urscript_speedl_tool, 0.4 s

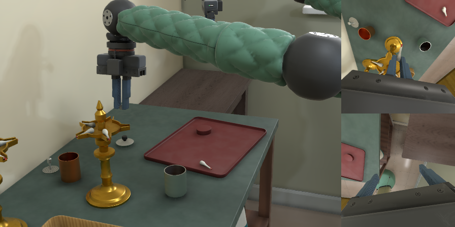R 129 378 1718, 0 100 0, -3 0 100, 110. L -136 411 1094, -6 98 -16, 94 0 -35, 11. Camera 1457, -1 37 93, 100 4 0

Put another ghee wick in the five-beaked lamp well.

speedl(in_tool([0.000, 0.000, 0.000, 0.00, 0.00, 0.00]), a=5) # right
rq_move(0) # right
speedl(in_tool([-0.082, -0.049, 0.032, -0.03, -0.02, -0.22]), a=5) # left
rq_move(233) # left
